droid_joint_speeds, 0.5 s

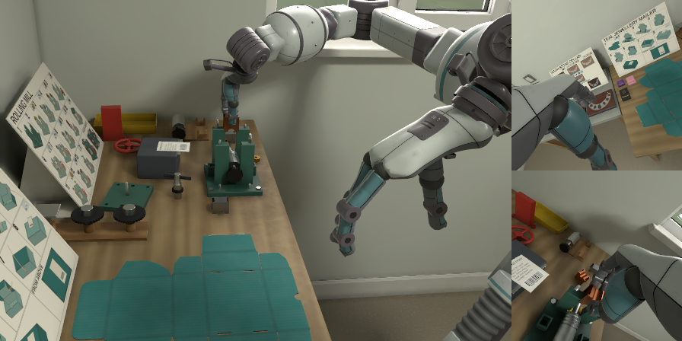R joints 55 93 -34 117 60 -108 123, 497 -653 171, -1 -1 -100, -20 -98 1, 22, tips 22 37 153, 34 79 154, 9 79 155. L joints 7 128 36 134 89 -58 72, 564 209 372, 0 0 -100, -100 0 0, 119, tips 21 13 152, 30 -130 154, 6 -130 154. Torso joints 462. Base. Camera 952 703 758, -33 -82 -47, -94 34 5

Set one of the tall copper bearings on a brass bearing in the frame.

[-0.03, -0.01, -0.03, 0.00, -0.02, 0.04, 0.03, 0.94, 0.000, 0.000, 0.000, 0.000, 0.000, 0.000, 0.000, 0.000, 0.000, 0.00, 0.00, 0.00, 0.00, 0.00, 0.00, 0.00, 0.00, 0.000, 0.000, 0.000, 0.000, 0.000, 0.000, 0.000, 0.000, 0.000, 0.000, 0.000, 0.000, 0.000]
